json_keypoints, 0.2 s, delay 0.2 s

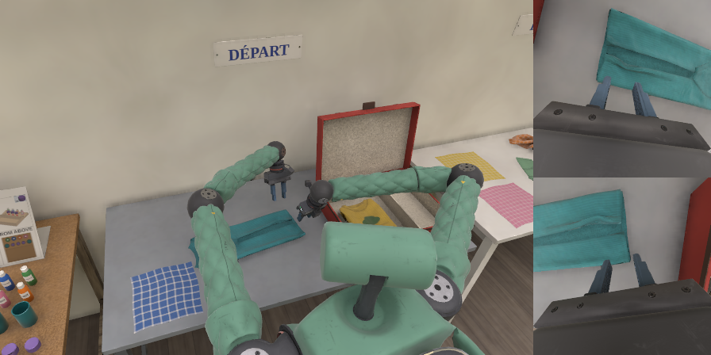R 697 -248 113, 37 7 -93, 12 -99 -3, 38. L 846 -201 120, -37 6 -93, -7 99 9, 39. Base. Camera -237 365 1192, 71 -33 -62, -41 -91 1
{"right": {"points": [652.9, -256.1, 224.3, 693.3, -218.6, 113.8, 700.2, -276.5, 112.1]}, "left": {"points": [890.2, -207.5, 231.4, 844.2, -171.4, 122.6, 848.4, -229.9, 117.3]}, "base": [0.0, 0.0, 0.000]}

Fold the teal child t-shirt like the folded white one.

{"right": {"points": [660.6, -249.9, 170.8, 704.3, -211.4, 61.9, 706.3, -269.5, 57.7]}, "left": {"points": [889.3, -239.2, 172.8, 844.3, -202.3, 63.8, 844.4, -261.1, 59.8]}}
